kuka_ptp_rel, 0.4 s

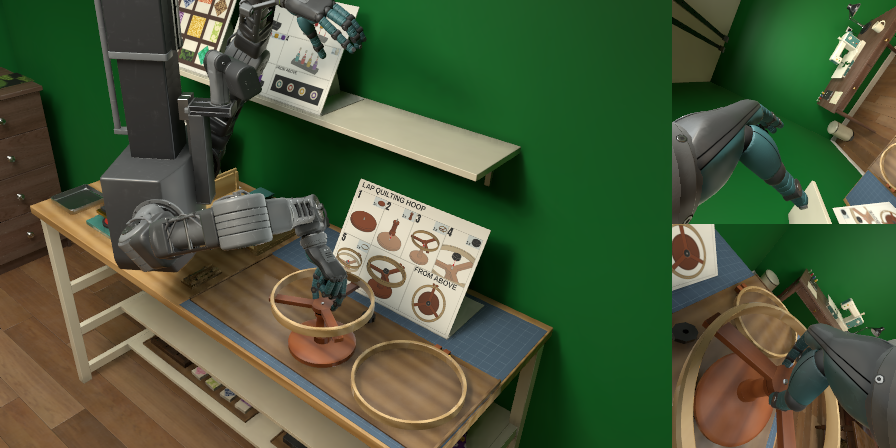R joints 126 31 -124 125 83 -95 118, 431 -180 141, -15 -22 -96, 79 -61 2, 28, tips 15 16 124, 15 73 125, 7 45 63, -10 43 55. L joints 153 -4 -81 42 101 -80 4, 436 -115 733, 56 4 -83, -58 73 -36, 96, tips 15 12 123, 21 -106 124, 4 -106 125, -13 -107 122. Torso joints 273. Base. Camera 520 -1416 1098, -5 86 -51, 100 7 3

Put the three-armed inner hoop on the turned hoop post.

R: PTP_REL {A1 -0.84, A2 0.15, A3 -0.38, A4 0.01, A5 -0.79, A6 0.69, A7 0.38}
R: GRIP(13.5)
